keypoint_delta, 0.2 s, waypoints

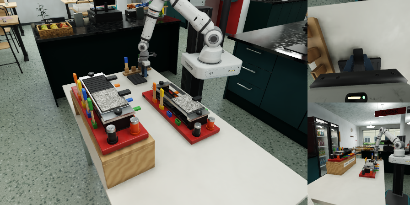R -72 689 1409, 0 100 0, 50 0 -87, 28. Base. Camera 719, 0 56 83, 100 0 0

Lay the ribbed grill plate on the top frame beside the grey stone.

R520469484513500476486500523 B500500500
